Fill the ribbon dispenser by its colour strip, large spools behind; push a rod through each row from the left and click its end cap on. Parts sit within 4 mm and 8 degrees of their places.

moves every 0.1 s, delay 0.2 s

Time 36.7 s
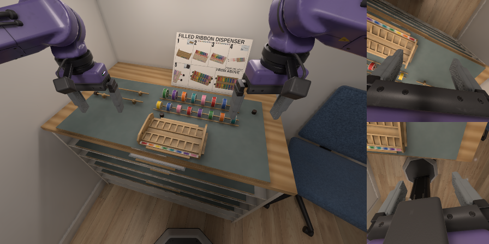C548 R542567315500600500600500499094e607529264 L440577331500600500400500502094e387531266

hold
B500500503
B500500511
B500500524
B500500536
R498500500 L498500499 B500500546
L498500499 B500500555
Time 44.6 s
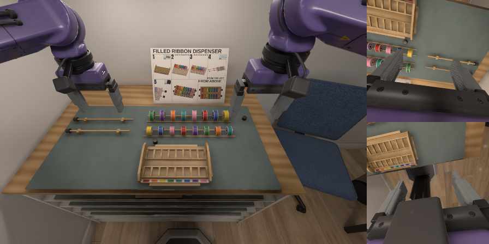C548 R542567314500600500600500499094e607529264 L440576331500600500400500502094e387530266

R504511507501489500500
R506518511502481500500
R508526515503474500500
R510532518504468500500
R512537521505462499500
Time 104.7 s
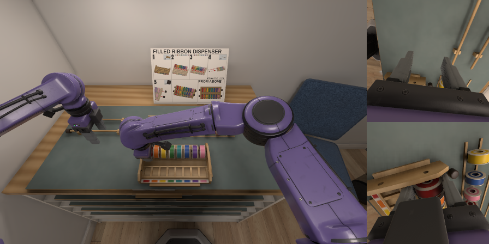C548 R464638330500597526501474597065e544562305 L419616336500600500501500600057e371567267

R501491498
R501474495
R508461499499500500500e512480498
R520456510496500500500e523482500
R534464525492500500491e533492503
R546478538490500500500e538502505
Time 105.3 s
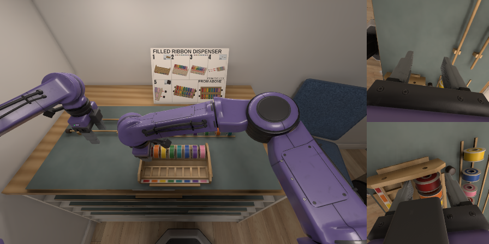C548 R464632330500597526501474597066e545558304 L419616336500600500501500600057e371567267

R552491546489500500500e537510506
R555498550488500499500e533515505
R555502551488500500500e525517505
R555505550487500500500e520519503
R548513543489500500500e512520503
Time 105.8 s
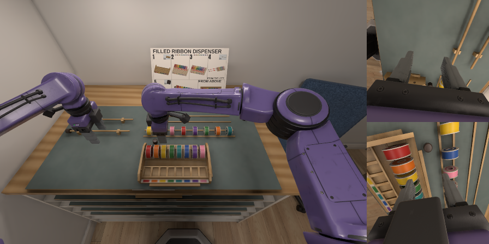C548 R482623344500599513501487599057e559559306 L418616336500600500501500600057e371567267

R534523530e506520503
R519525517e503517502
R508518507
hold
hold
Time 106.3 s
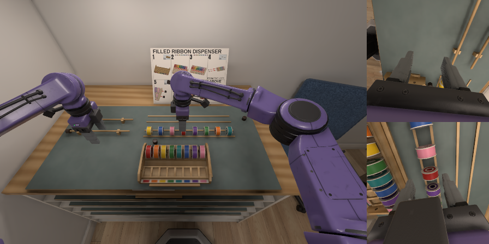C548 R499629359499600500501500600057e564567307 L418616336500600500501500600057e371567267

hold
hold
R500512500
R500522500
R500528500
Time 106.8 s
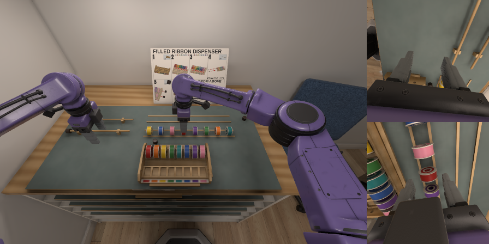C548 R500631360500600500501500600057e565568307 L418616336500600500501500600057e371567267

R500526501
R501520500
R501514500
R500508500
R500504500
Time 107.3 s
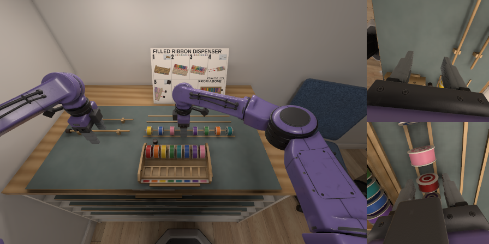C548 R500641360500600500501500600057e564572307 L419616336500600500501500600057e371567267

hold
hold
R500500500500500500460
R500500500500500500460
R500500500500500500460
R500500500500500500490
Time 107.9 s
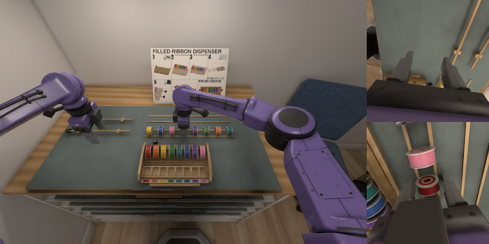C548 R500642360500600500501500600046e564573308 L419616336500600500501500600057e371567267

R500491500500500500490
R500476499500500500490e502492500
R500464499
R500461499
R500468500
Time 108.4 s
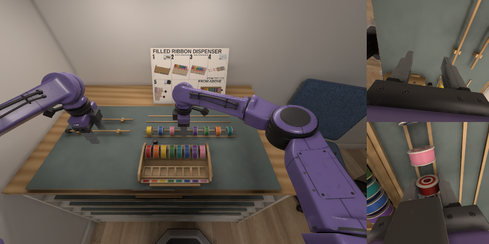C548 R500638360500600500501500600042e564571307 L419616336500600500501500600057e371567267

R500481500
hold
hold
hold
hold
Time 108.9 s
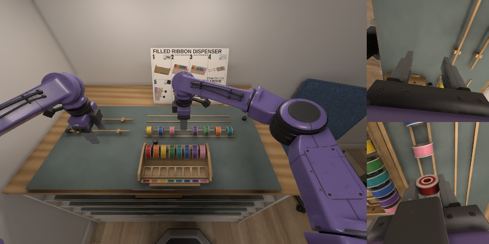C548 R500628360500600500501500600042e565566307 L419616336500600500501500600057e371567267

R492489489
R483480476
R472477461e497482497
R465482450e493483497
R460490443e489485497
R458495440e483485497
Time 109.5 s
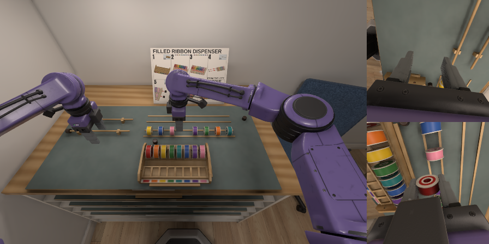C548 R494623352500600500501500600042e564562306 L418616336500600500501500600057e371567267

R458499439e479488497
R457500438e473490497
R457501438e471491496
R458504440e468493495
R465521450e470503497
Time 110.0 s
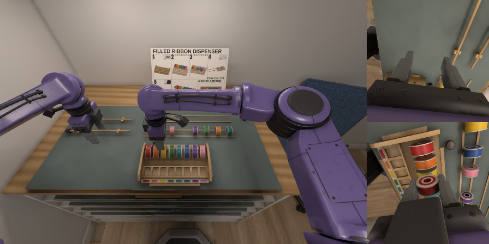C548 R476621328500600500501500600042e557556305 L419616336500600500501500600057e371567267

R474537462e474513499
R485545477e482520502
R493542489e490521503
R498532496e495517503
R500522499e497513502
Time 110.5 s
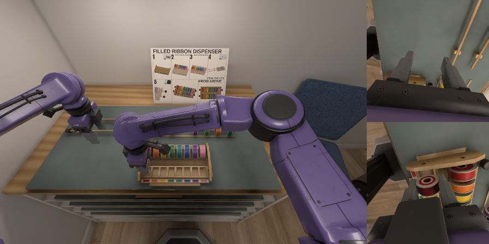C548 R464632311500600500501500600042e546558304 L419616336500600500501500600057e371567267

R500513500
R500506500
hold
hold
R500500500500501500512
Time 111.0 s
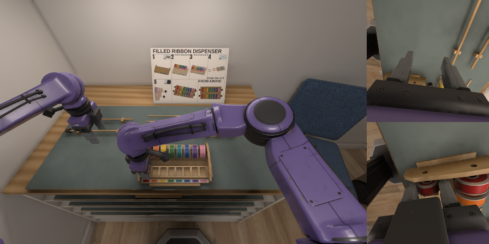C548 R464640311500600500501500600042e545563305 L419615336500600500501500600057e371567267

hold
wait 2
R500497500
R500481500
R503464502e506480497
R515453511e519478499
